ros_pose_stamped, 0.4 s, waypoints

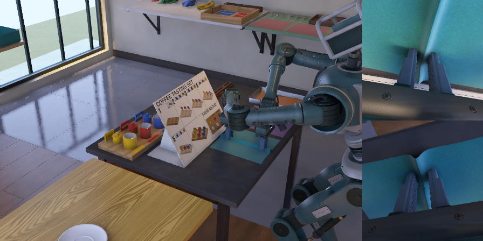R 311 104 13, 1 0 -100, 0 100 0, 18. L 483 97 13, 0 0 -100, 0 100 0, 17. Base. Camera -240 1666 1007, 47 -75 -47, -85 -53 0
right_pose: {position: {x: 0.3114, y: 0.1036, z: 0.0133}, orientation: {x: -0.002, y: 1.000, z: -0.002, w: 0.005}}
right_gripper: {position: 0.0180}
left_pose: {position: {x: 0.4826, y: 0.0972, z: 0.0131}, orientation: {x: -0.001, y: -1.000, z: -0.001, w: 0.000}}
left_gripper: {position: 0.0174}
base: {forward: 0.0000, left: 0.0000, turn_left: 0.000}

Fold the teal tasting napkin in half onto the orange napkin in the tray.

right_pose: {position: {x: 0.3112, y: 0.1026, z: 0.0093}, orientation: {x: -0.002, y: 1.000, z: -0.003, w: 0.005}}
right_gripper: {position: 0.0132}
left_pose: {position: {x: 0.4823, y: 0.0992, z: 0.0081}, orientation: {x: 0.001, y: -1.000, z: -0.004, w: 0.003}}
left_gripper: {position: 0.0133}
base: {forward: 0.0000, left: -0.0002, turn_left: 0.000}
